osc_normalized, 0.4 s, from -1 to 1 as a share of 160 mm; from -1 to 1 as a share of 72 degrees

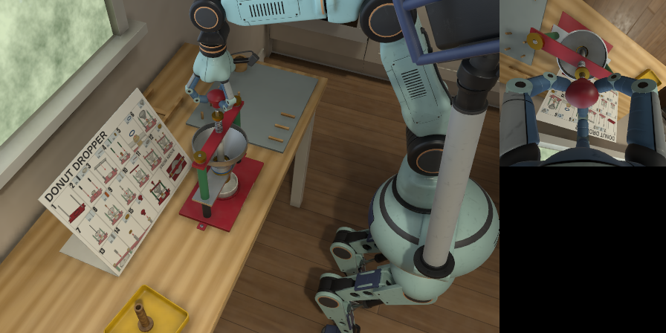R 480 98 344, 0 1 -100, 1 100 1, 37, tips 0 -28 131, 22 14 130, -22 13 131. Base. Camera 86 862 1120, 24 -60 -77, -93 -37 0

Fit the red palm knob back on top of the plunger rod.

[-0.002, 0.000, -0.132, 0.000, 0.000, 0.000, 0.69, 0.000, 0.000, 0.000, 0.000, 0.000, 0.000, 0.000, 0.000, 0.000, 0.000, 0.000, 0.000]
